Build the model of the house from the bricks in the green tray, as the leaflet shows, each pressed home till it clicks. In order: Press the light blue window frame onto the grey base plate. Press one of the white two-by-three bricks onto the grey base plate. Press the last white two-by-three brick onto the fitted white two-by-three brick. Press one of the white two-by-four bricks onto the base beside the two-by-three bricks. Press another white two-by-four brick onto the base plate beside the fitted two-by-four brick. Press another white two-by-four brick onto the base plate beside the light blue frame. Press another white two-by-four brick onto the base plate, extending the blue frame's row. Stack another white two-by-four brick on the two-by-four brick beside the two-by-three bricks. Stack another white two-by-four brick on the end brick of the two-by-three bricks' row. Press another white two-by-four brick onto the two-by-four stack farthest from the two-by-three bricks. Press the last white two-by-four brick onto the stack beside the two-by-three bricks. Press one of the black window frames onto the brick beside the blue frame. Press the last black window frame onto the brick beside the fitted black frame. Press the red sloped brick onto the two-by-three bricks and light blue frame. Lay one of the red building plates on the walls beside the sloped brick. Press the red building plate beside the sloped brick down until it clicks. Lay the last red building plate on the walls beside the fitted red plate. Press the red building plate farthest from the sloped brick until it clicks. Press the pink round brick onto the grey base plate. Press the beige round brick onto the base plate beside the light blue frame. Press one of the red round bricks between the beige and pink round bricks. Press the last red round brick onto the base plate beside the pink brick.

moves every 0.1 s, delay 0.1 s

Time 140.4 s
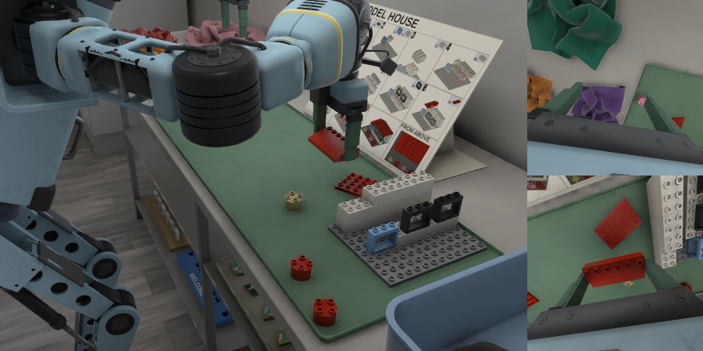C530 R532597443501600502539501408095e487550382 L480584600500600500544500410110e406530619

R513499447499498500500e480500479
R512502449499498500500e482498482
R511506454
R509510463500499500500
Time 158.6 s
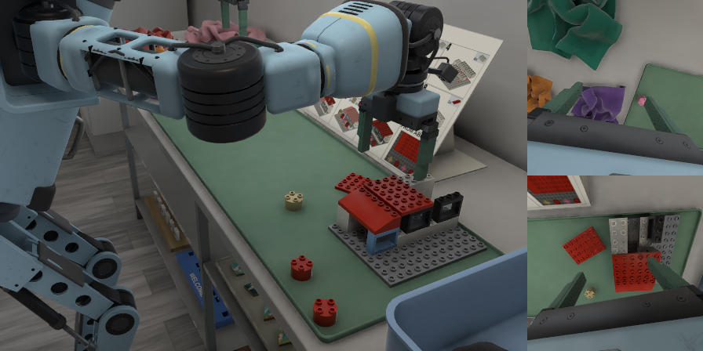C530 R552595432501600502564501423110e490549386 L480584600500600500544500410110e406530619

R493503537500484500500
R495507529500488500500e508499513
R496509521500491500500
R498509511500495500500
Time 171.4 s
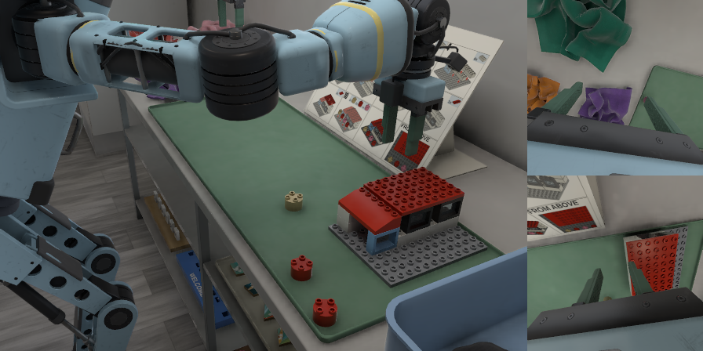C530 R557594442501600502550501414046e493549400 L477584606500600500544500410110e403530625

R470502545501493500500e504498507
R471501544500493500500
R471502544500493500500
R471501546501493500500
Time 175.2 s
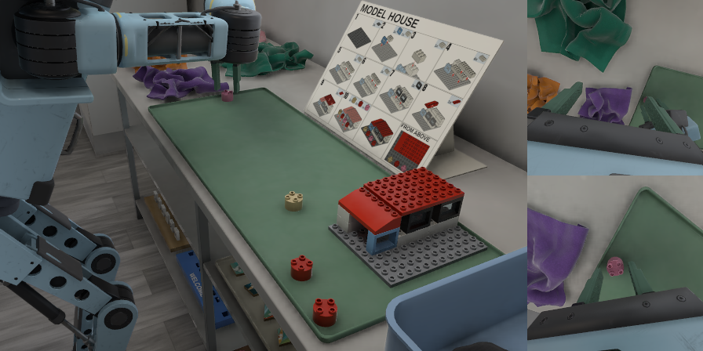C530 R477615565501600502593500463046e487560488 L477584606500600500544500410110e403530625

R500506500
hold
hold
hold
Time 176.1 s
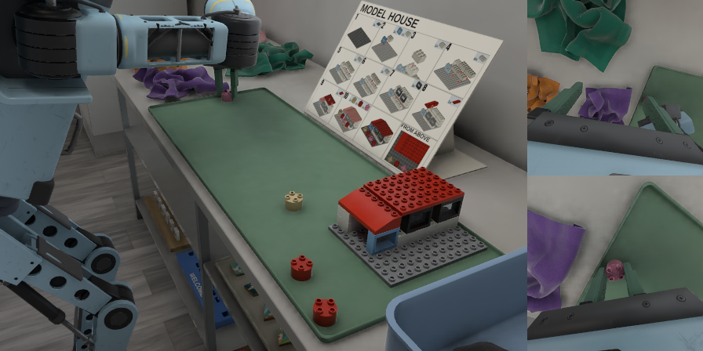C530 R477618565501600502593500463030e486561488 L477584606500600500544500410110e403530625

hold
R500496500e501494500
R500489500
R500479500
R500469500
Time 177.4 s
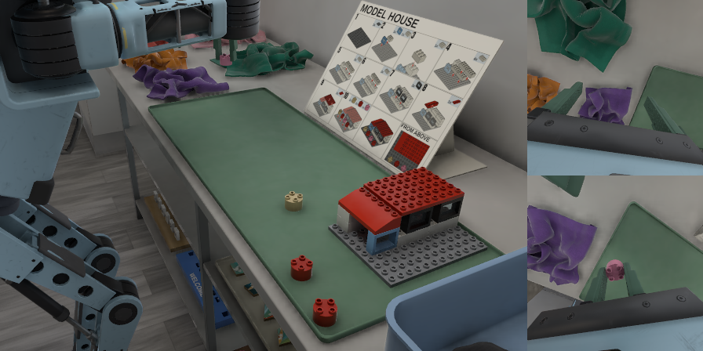C530 R477593565501600502593500463030e487547488 L477584606500600500544500410110e403530625

hold
B500498500
B500491500
B500483500
B500477500
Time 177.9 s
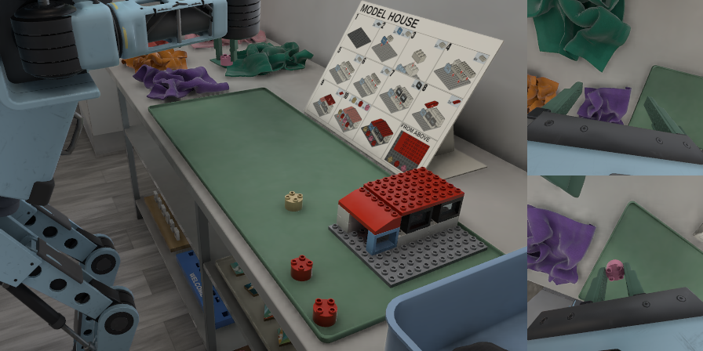C530 R478593562501600501593500463030e488547485 L478585603500600500544500410110e405530621

B500475500
B500479500
B500487500
hold
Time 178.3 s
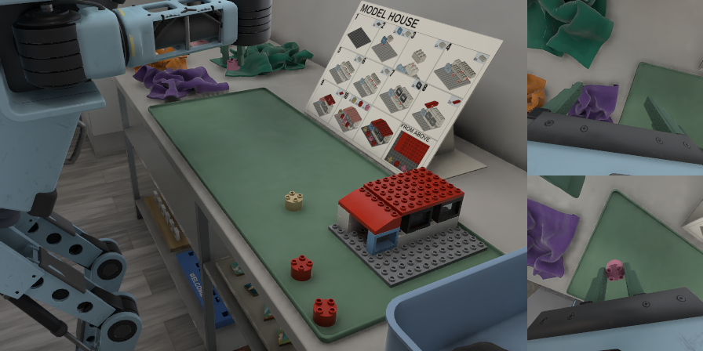C530 R483592553500600502593500463030e492547477 L483584594500600500544500410110e409530613

hold
R499500501
hold
hold
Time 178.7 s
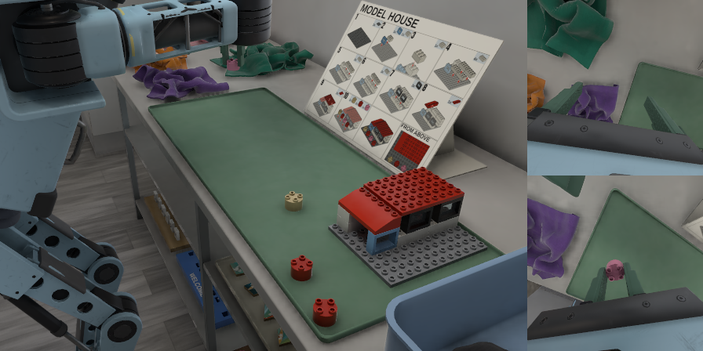C530 R482593554501600502593500463030e492547477 L482584595500600500544500410110e408530614

hold
hold
R503500495500501500500
R507500488
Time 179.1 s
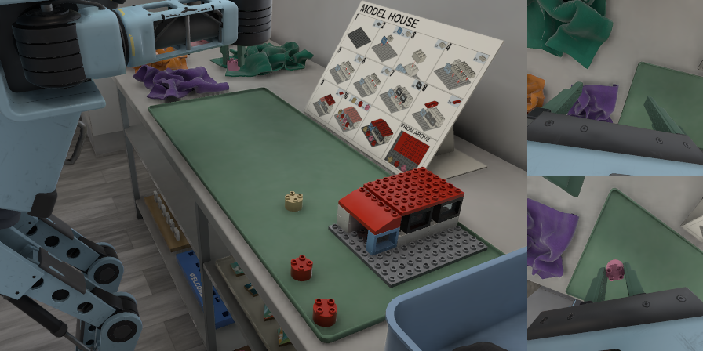C530 R483592553501600502593500463030e493547477 L482584595500600500544500410110e408530614

R513500478500503500500
R518500469500505500500
R523500460500505501500
R526501455499506501500e520501456
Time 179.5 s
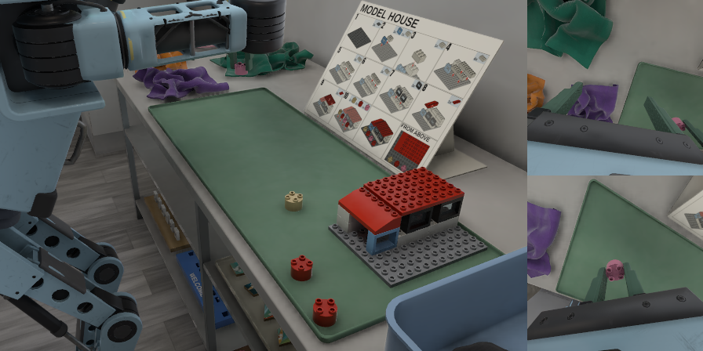C530 R490592540501600502591500457030e500548464 L482584595500600500544500410110e408530614

R527501454499506500500e517499455
R527500454500506500500
R527500454500507500500
R528500454499507500500
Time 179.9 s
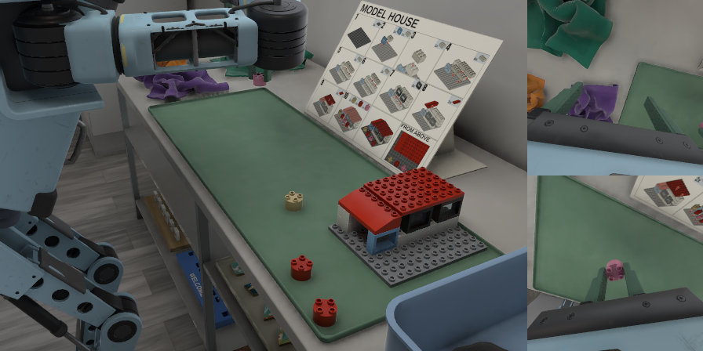C530 R502593520501600502586500449030e507549443 L482584595500600500544500410110e408530614

R528500454499506500500
R527500454500506501500e502499454
R527500454500506501500
R527500454500506500500
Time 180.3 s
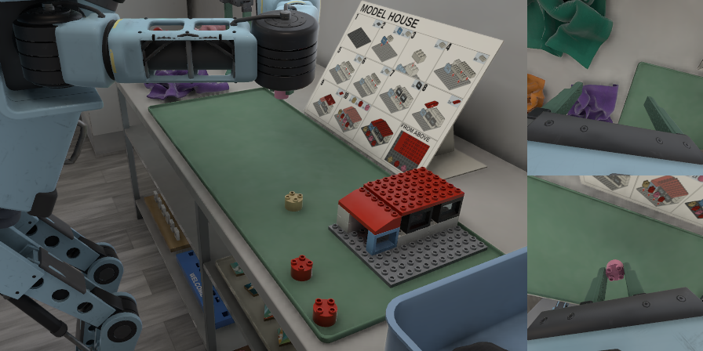C530 R514592500500600502581501441030e508549423 L482584595500600500544500410110e408529614

R527501454499507500500
R527500454499507500500
R527500454500506500500
R527500454500506500500e490497464
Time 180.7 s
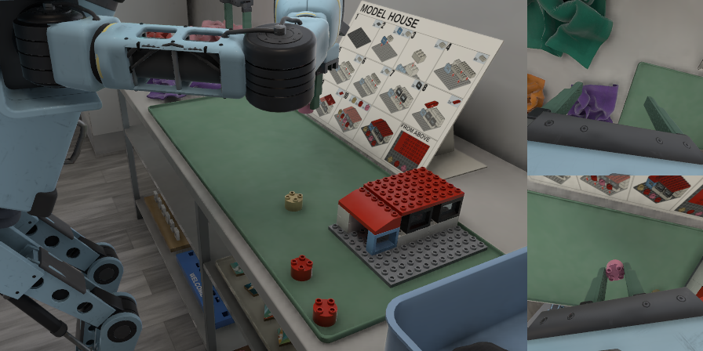C530 R525593479500600502575501433030e505550405 L482584595500600500544500410110e408530614

R527500454499506500500
R527500454499506500500
R527500454500507500500
R527500454500507500500
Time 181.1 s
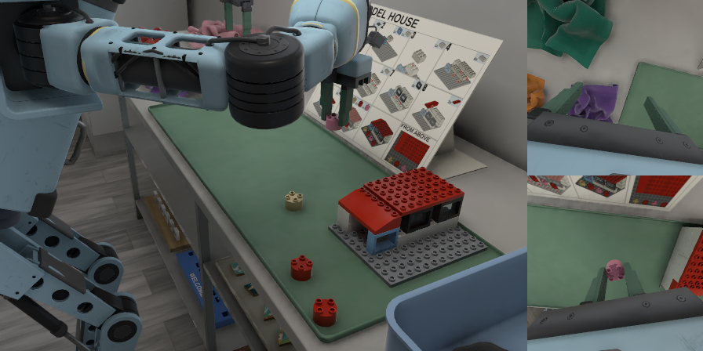C530 R537593459500600502568501426030e500550392 L482584595500600500544500410110e408530614

R527500454500506500500
R527501454499506500500e489497481
R527500454499506500500e491496485
R527499454499506499500e492499488
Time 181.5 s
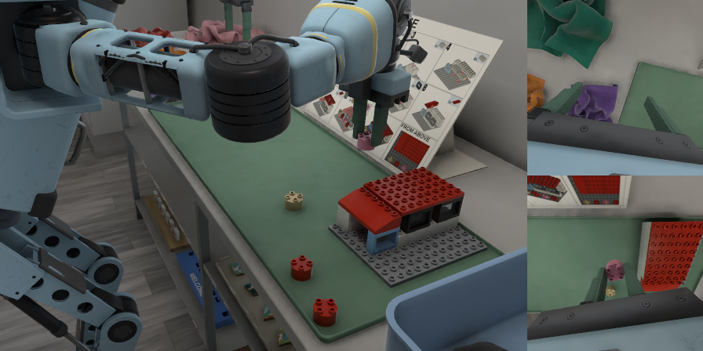C530 R549593439500600502561501420030e495549384 L482584595500600500544500410110e408530614

R527500454500507499500e493499490
R527501454500507500500
R527502454499506500500
R526502455499506500500
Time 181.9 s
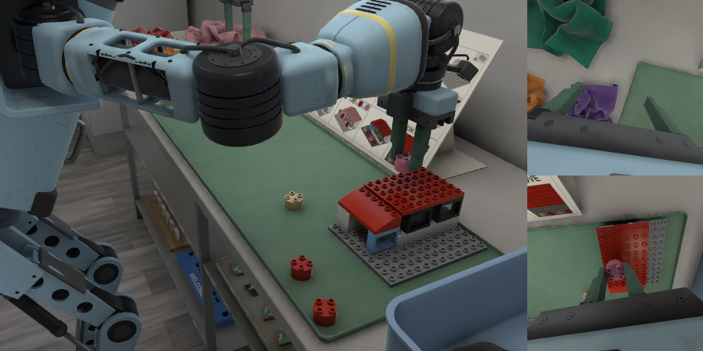C530 R561593418500600502552501415030e493549382 L482584595500600500544500410110e408530614

R525509457500506500500
R523517461500506500500
R518527470499504499500
R512533480499502499500
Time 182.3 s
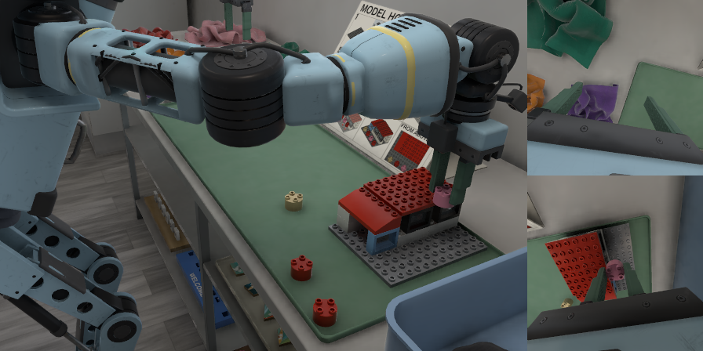C530 R569598403500600502545502411030e495550384 L482584595500600500544500410110e408529614

R507532490
R503526495500501500500
R501517498e501503501
R500510500
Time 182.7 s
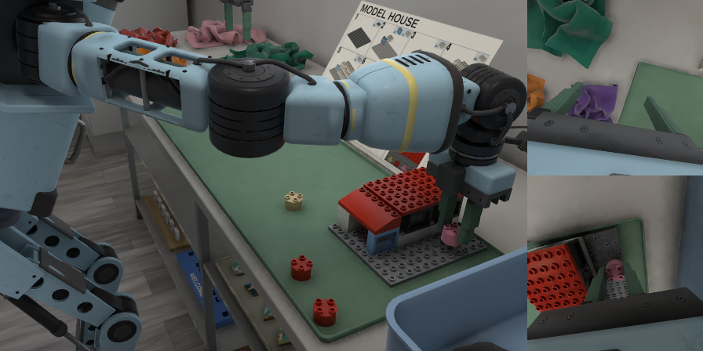C530 R572612398500600502544501410030e496555386 L482584595500600500544500410110e409530614

R500504501
R500501501
hold
hold
hold
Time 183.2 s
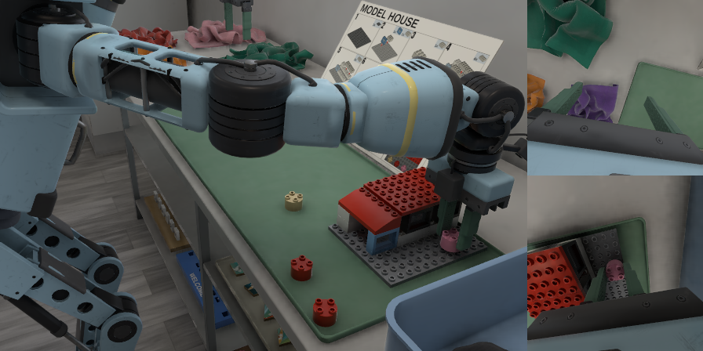C530 R572613398501600502544501410030e496555386 L482584595500600500544500410110e408530614

R501503499
R501505499
R501507500500499499500
R501506500
R499503501
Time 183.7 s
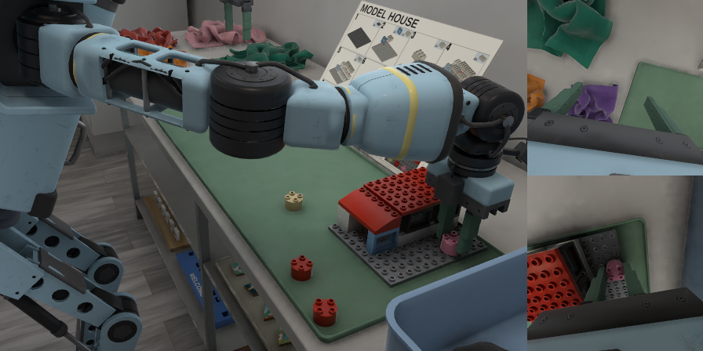C530 R572615398501600502544501410030e496556386 L482584595500600500544500410110e409530614

hold
R499501500
R499502499
R499504499
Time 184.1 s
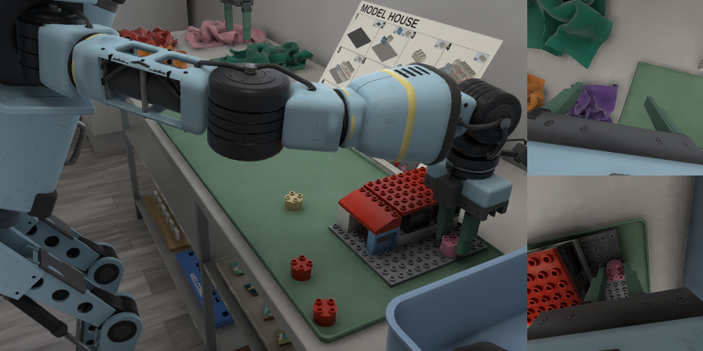C530 R572615398502600502545501410030e496556385 L482584595500600500544500410110e409530614

R500507500
R500510500
R500511500
R499510500
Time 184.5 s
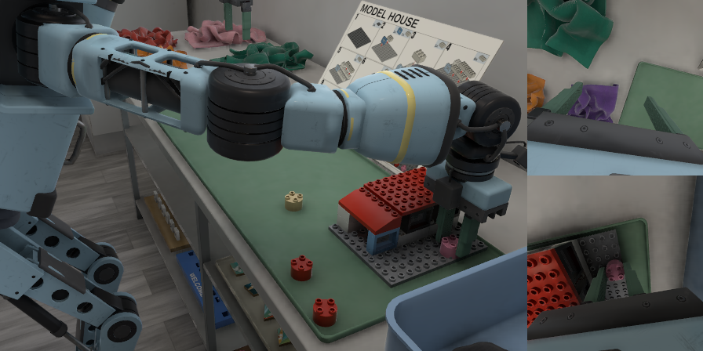C530 R572616398502600502544501410030e496556386 L482584595500600500544500410110e409530614

R499509500
R500506500
R500503500
hold
hold
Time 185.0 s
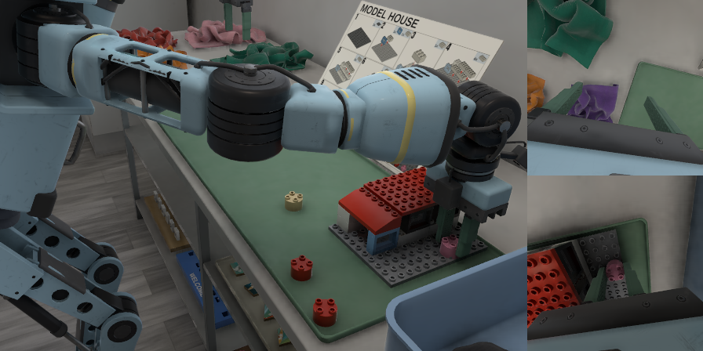C530 R572616398502600502544501410030e496556386 L482584595500600500544500410110e409530614

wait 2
R500502500500500501516
R500500500
R500496500
R500490500
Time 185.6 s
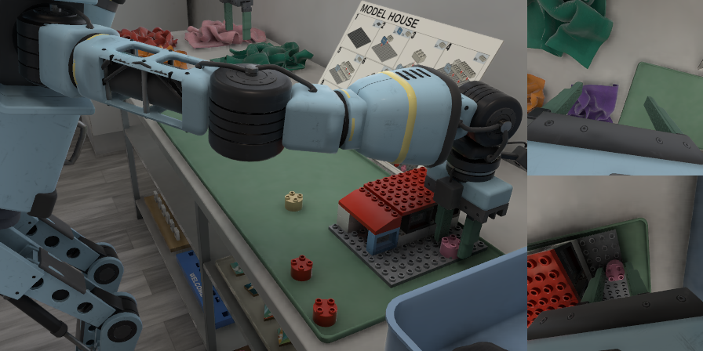C530 R572616398501600502544501410044e496556386 L482584595500600500544500410110e408530614

R500478500
R499468501
R492462505500498500500
R484463510500496500500
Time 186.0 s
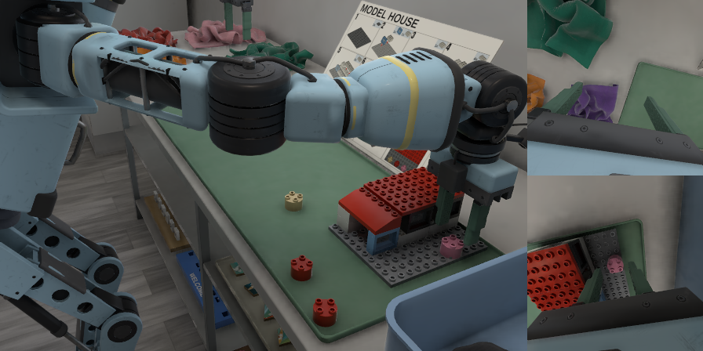C530 R572605399501600502545501411046e495552384 L482584595500600500544500410110e408530614

R472475517500493500500e483489476
R461489522500490500500
R456497525500488500500
R456499526500488501500
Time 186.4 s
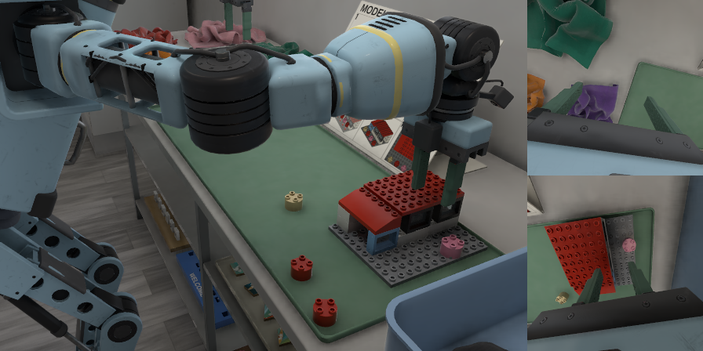C530 R561596405502600501554500416046e489549376 L482584595500600500544500410110e409530614

R456500526500488501500
R456501526501488501500
R455501527501488501500
R455501527501488501500
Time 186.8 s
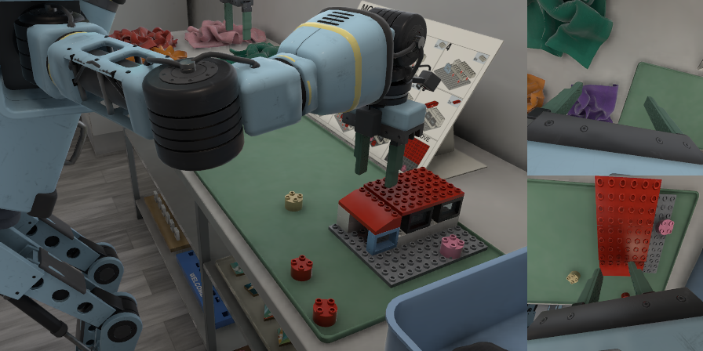C530 R539595418501600501570500428046e480550367 L482584595500600500544500410110e409530614

R457504526501488501500
R458509525500488501500
R465517521500490500500
R473522516501493500500
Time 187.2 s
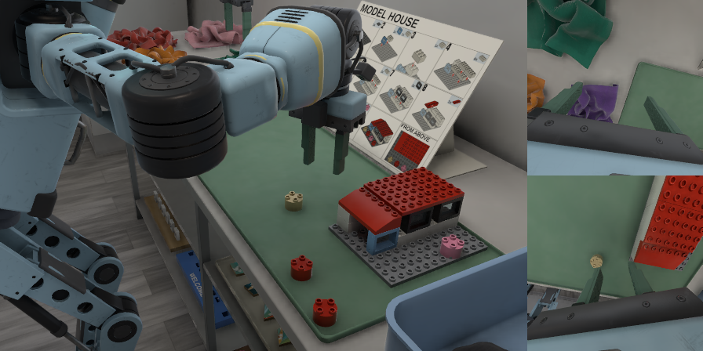C530 R521598429501600501581500442046e478550364 L482584595500600500544500410110e409530614

R483524510501496501500
R492522505500498501500
R497516502
R499510501
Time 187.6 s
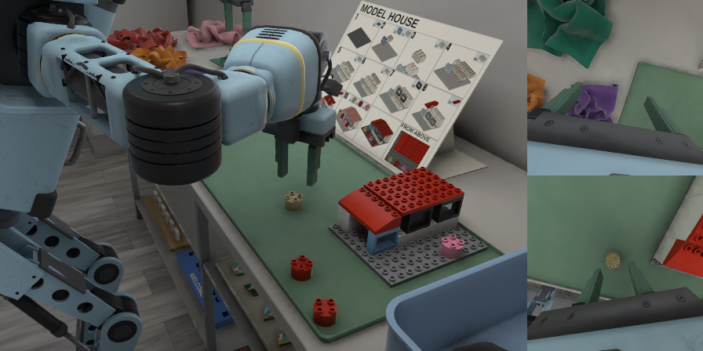C530 R514608432501600501584500446046e478552364 L482584595500600500544500410110e409530614

hold
hold
hold
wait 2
R499505500
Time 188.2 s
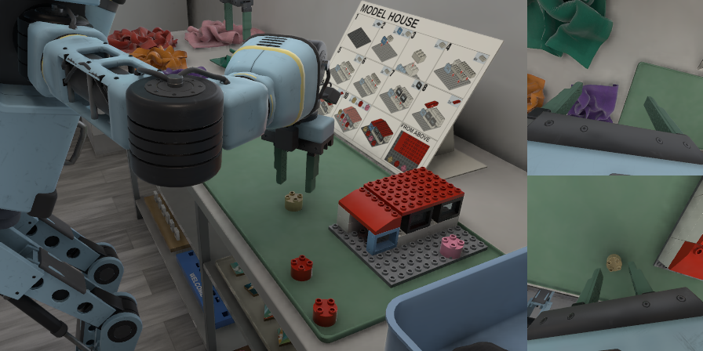C530 R514609433501600501584500446046e478552364 L482584595500600500544500410110e409530614

R499511501
R499516501
R500518501
R499516501
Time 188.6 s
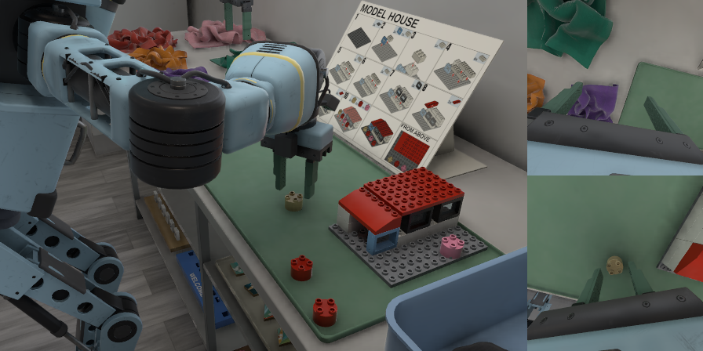C530 R514615433500600501584500446046e478554365 L482584595500600500544500410110e409530614

R500512500
R500506500
R500502500
hold
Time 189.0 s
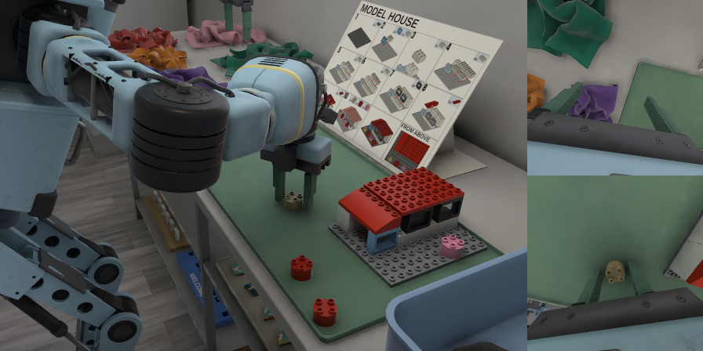C530 R514619433501600501584500446046e478554365 L482584595500600500544500410110e409530614

hold
R500500500501500500460
R500500500501500500460e500496500
R500500500500500500462
hold
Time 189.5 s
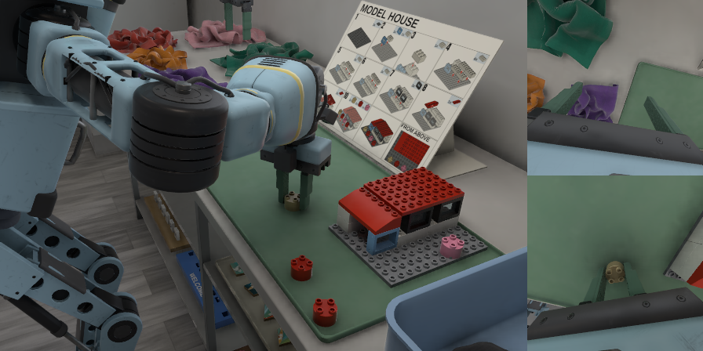C530 R514619433501600502584501446030e478553365 L482584595500600500544500410110e408530614

hold
hold
R500497500
R500491500
R501482499500501500500
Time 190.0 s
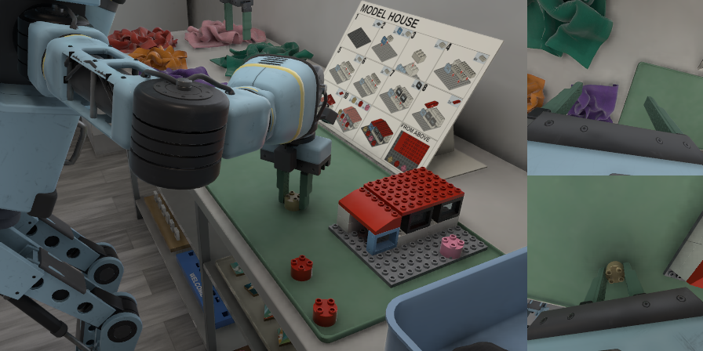C530 R514618433501600502584500446030e478553365 L482584595500600500544500410110e409530614

R502472497
R508465490500503500500
R516463481500507500500
R524469472499510500500
